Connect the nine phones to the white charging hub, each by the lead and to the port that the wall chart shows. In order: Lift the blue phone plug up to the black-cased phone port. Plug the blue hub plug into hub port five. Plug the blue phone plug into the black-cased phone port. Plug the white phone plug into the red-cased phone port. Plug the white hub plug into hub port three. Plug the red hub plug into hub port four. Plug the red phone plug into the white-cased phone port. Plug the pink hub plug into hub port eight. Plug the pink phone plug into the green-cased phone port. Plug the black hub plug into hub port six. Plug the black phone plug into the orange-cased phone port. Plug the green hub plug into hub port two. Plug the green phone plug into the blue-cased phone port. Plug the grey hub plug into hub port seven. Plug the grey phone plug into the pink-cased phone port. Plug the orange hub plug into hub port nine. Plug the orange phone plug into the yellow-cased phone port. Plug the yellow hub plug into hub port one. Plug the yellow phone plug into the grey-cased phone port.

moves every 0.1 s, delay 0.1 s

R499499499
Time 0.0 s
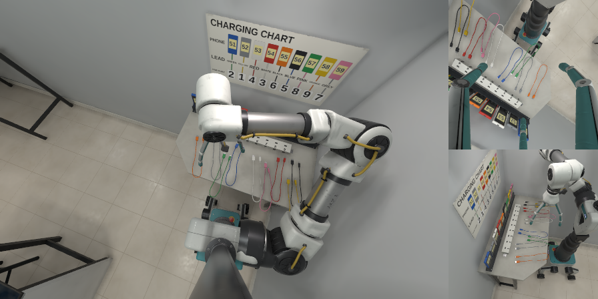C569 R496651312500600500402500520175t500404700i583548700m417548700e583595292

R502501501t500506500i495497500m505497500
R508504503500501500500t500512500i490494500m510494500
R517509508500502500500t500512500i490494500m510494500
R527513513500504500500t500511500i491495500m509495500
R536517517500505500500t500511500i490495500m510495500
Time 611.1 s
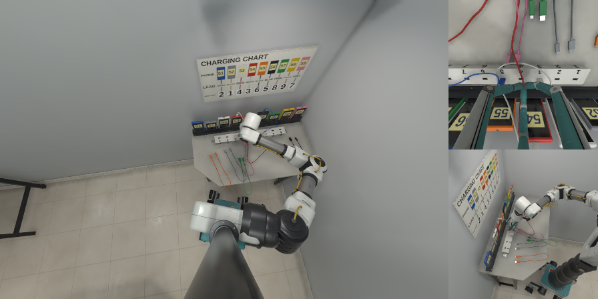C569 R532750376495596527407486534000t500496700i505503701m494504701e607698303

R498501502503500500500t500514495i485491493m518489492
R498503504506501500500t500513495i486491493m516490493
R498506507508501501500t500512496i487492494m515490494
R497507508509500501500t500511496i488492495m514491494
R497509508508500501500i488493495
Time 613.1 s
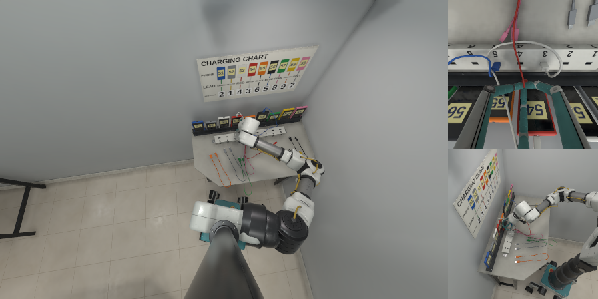C569 R529753388493589546408477531000t500496701i505504701m494505701e606702301

hold
hold
Rt500513495i485491493m517489492
R499498499t500517493i480488490m523486489
R499497498499500500500t500518493i479487490
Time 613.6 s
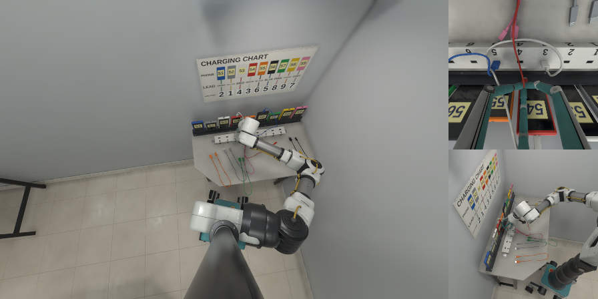C569 R529753389493588547408477530000t500496701i505504701m494505701e606703301

R500495496497500500500e503492503
R501492495495500499500
R502490493493500498500
R503489490490500498500
R504490487487500498500
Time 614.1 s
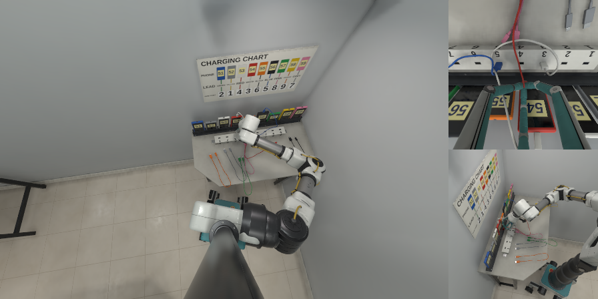C569 R530750386494592540407480532000t500496700i505504701m494505701e606699303

R504493486486500498500
R504495486487500498500
R503498487489500498500
R502499490491500498500
R501500493
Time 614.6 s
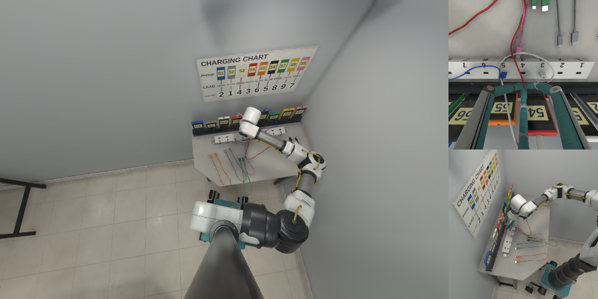C569 R532749380497597524407488535000t500496700i505504701m494505701e605695306

hold
hold
hold
hold
R501500494
R503501489
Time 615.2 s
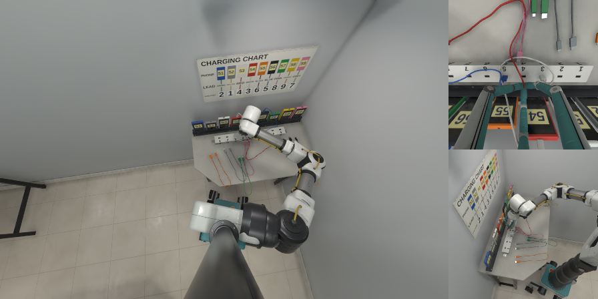C569 R533749379497598521407490535000t500496700i505504701m494505701e604695307

R505503483
R505504481
R503506483
R502508486
R500509491
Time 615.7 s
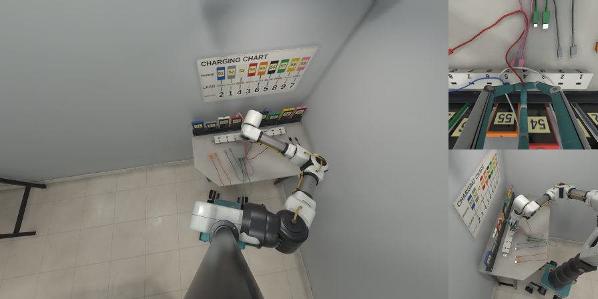C569 R535751373497598521407490535000t500496700i505504701m494505701e608696303

R500509495
R499506500
R498504502
R498502505
R498501506m523486489
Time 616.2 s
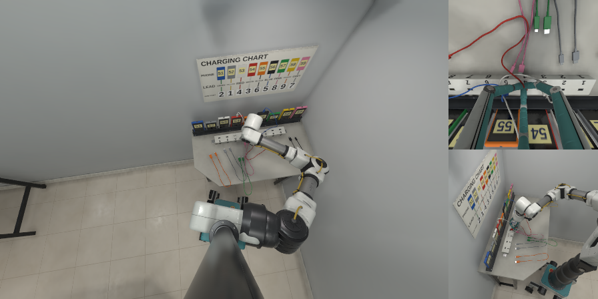C569 R535754372497598521407490535000t500496701i505504701m494504701e608698302

R498500506
R497499505
R497498505
R497498506
R497498507
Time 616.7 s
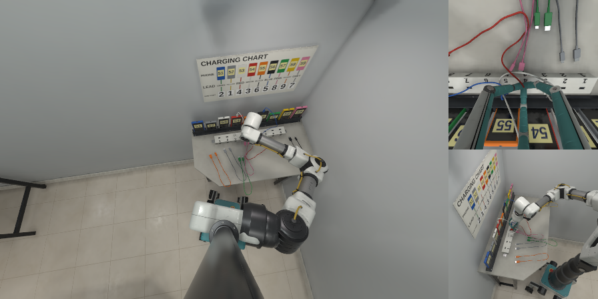C569 R535754373497598520407490535000t500496700i505503701m496503701e607698303

R497498508
R497498508
R498498508
R498499508
R498500508
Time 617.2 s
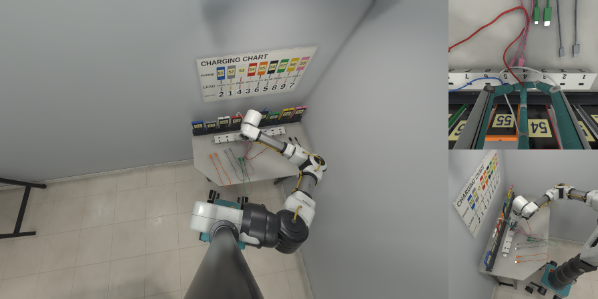C569 R534752376497598520407490535000t500496701i505503701m496503701e606697305

R497502508
R497502507
R498503505
hold
R499498499
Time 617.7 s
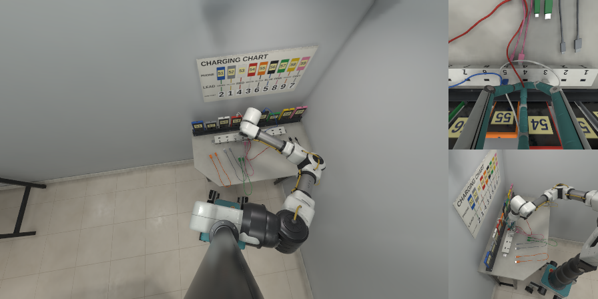C569 R534753378497598520407490535000t500496700i505503701m496503701e605696305

hold
hold
R498498501504500501500
R496498502509500502500
R496499503513500502500
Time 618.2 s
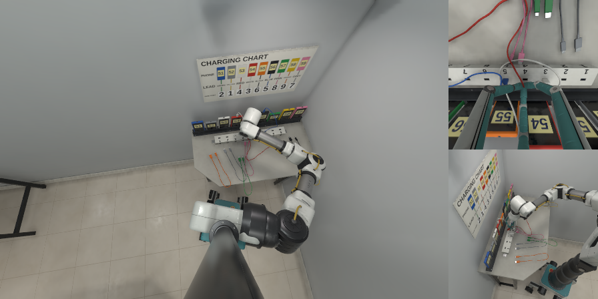C569 R534753379497598521407490535000t500496700i505503701m496503701e605697305

R495500504516500502500
R496501506518500502500
R496503508519500503500
R497505508518500503500
R497507507517500503500
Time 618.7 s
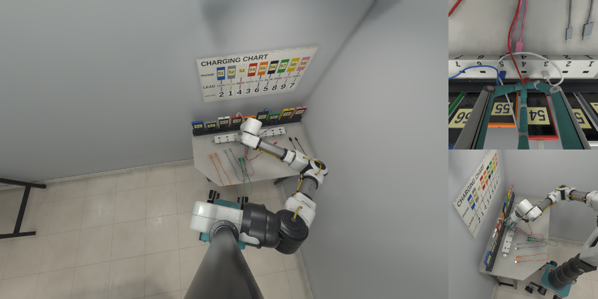C569 R532753383494590543408479531000t500496700i505503701m496503701e609702298

R498508505515500502500
R498510502513500502500
R499511500511500502500
R498510500509500501500
R499506500
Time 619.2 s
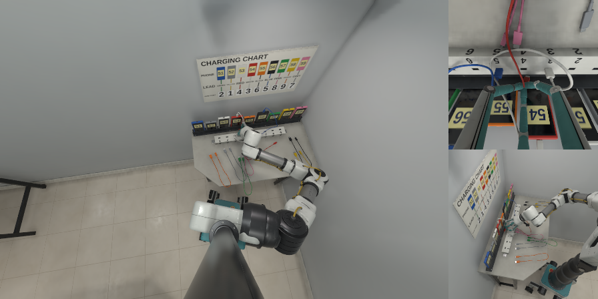C569 R531756386491579561409469526000t500496700i505503701m496503701e612709290

R499502500503500500500
hold
R499500499
hold
hold
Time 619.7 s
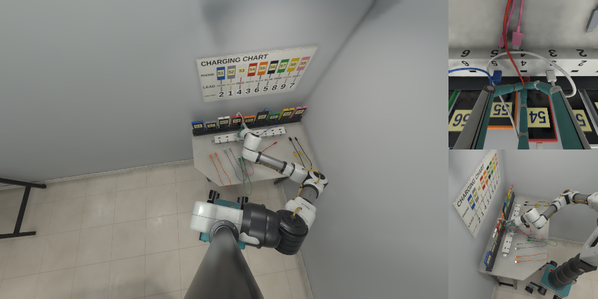C569 R531758387490575565409467524000t500496700i505503701m496503701e612711287

hold
hold
Rt500515494i481489491m519488491
Rt500507496i490494495m510493495
Rt500498498i499499498m500499498
Rt500495499i503502499m496501499
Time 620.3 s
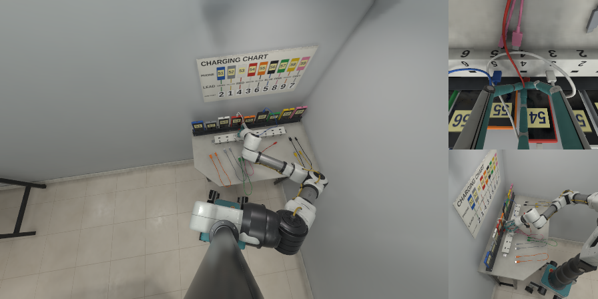C569 R531758387490575565409467524000t500496700i505503701m496503701e612711287

Rt500496500m496502499
Rt500497500
Rt500499500
hold
Rt500501500
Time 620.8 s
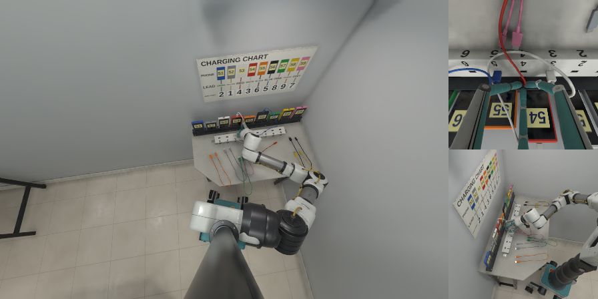C569 R531758387490575565409467524007t500490699i508505700m492505699e612711287

hold
hold
R498501500
R497502501
R497504502
R497505503
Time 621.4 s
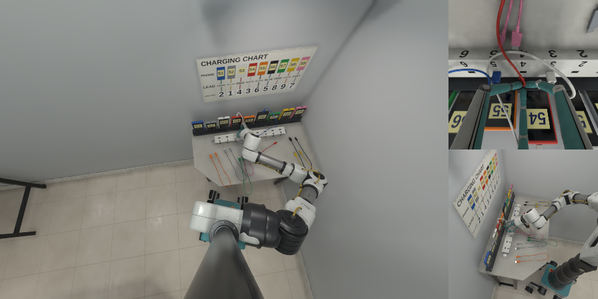C569 R531759387490575565409467524006t500491699i508505700m492505699e611711287

R497505503
R496504502
R496503502
R496503501
R497503501
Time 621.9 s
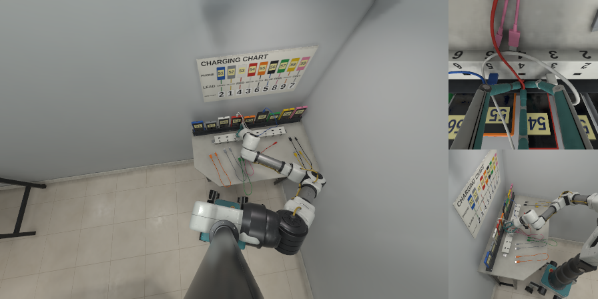C569 R530761389490575565409467524006t500491699i508505700m492505699e610712288

R497503501
hold
hold
hold
hold
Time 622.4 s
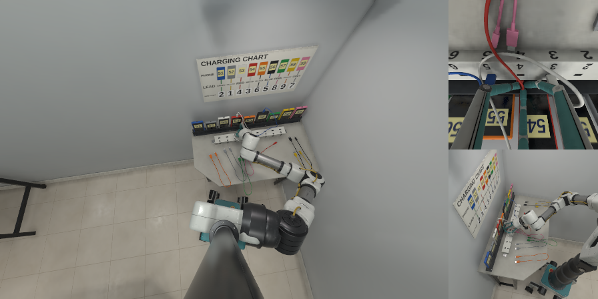C569 R530762389490575565409467524005t500492699i508504700m492505699e609712288

Rt500498501
hold
hold
hold
R499498500t500492501i506503500m496503501
R499495500499500500500t500490501i508504500m495503501
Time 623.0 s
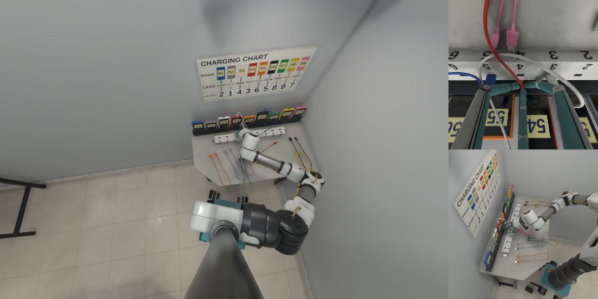C569 R530762389490575565409467524005t500492699i508504700m492505699e609712288

R500491501497500499500t500490500i508505500m496502500
R500488501495500499500t500492500i506505500e503487511
R500484502493500499500t500496500i504505500
R500483502491500499500t500503500
R500482500489500498500t500505500i499500501
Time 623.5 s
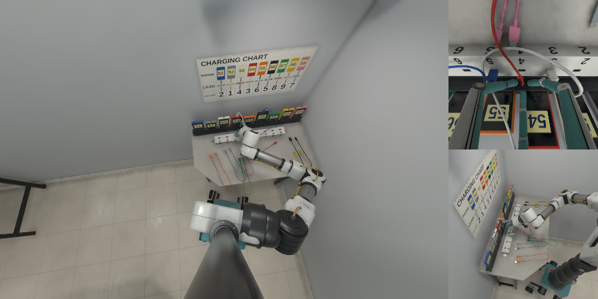C569 R530759390491579561408469526024t500479700i516509699m487508699e609709292

R500483498487500498500i497498501
R499484497487500498500i497497500
R499487497488500498500
R499492497492500498500
Ri499500500
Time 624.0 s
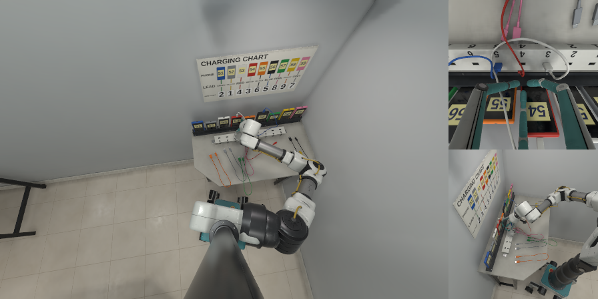C569 R531753388492588547408476530019t500484700i514508699m487508699e608702300

R499498499
hold
hold
hold
R500503499498500500500t500503499i497498499m503498499
R501506498496500500500t500511496i487492495m513492495
